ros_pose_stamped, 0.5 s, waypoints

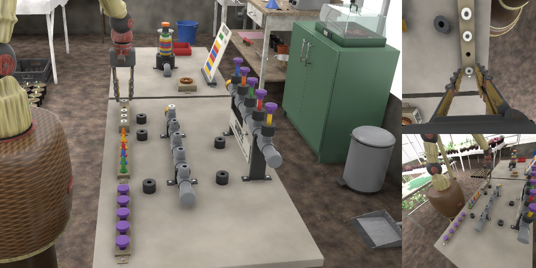R 311 461 60, -1 -1 -100, -99 -10 1, 34. Camera 505 -1079 697, 6 89 -46, 100 -5 4
pose: {position: {x: 0.3113, y: 0.4615, z: 0.0602}, orientation: {x: 0.742, y: -0.670, z: -0.002, w: 0.005}}
gripper: {position: 0.0337}

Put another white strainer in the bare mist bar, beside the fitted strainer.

pose: {position: {x: 0.3123, y: 0.4617, z: 0.0515}, orientation: {x: 0.742, y: -0.670, z: 0.001, w: 0.002}}
gripper: {position: 0.0178}
